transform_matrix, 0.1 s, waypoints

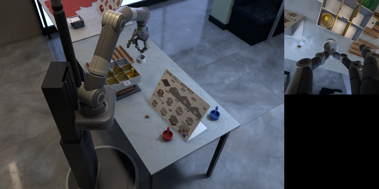R 311 566 1106, -4 3 -100, -77 64 5, 11, tips 0 -19 175, 30 95 177, 0 14 177, -30 95 176. Base. Camera 334 -921 2199, -1 69 -73, 100 1 0
matrix: -0.638 -0.769 -0.037 0.311 -0.770 0.637 0.032 0.566 -0.001 0.048 -0.999 1.106; gripper: 0.011; thumb: 0.000 -0.019 0.175; index: 0.030 0.095 0.177; middle: 0.000 0.014 0.177; ring: -0.030 0.095 0.176
base: 0.000 0.000 0.000

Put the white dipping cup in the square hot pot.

matrix: -0.660 -0.751 -0.025 0.228 -0.752 0.659 0.026 0.588 -0.003 0.036 -0.999 1.119; gripper: 0.000; thumb: 0.000 -0.011 0.172; index: 0.030 0.094 0.177; middle: 0.000 0.002 0.172; ring: -0.030 0.095 0.177
